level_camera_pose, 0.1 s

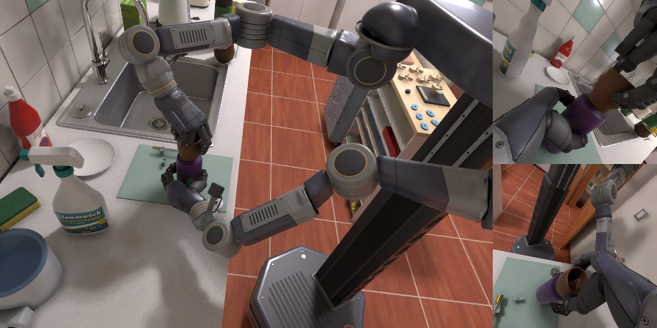R -62 524 532, -1 100 0, 87 1 -49, 52, tips 15 14 124, 24 81 125, 6 81 125, -10 40 63, -21 39 57. L -62 627 528, 8 24 97, 100 -1 -8, 58, tips 15 -10 124, 24 -83 125, 6 -83 125, -10 -43 56, -22 -42 51. Base. Camera 720, 11 73 67, 99 -14 0
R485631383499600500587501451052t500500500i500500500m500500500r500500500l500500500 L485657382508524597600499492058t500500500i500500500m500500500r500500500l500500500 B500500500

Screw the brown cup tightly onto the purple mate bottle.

R485631383499600500580501440036t502530493i498483498m500484496r500500497l501500498 L485657382508524597600499492043t501469494i498516498m500517496l501500500
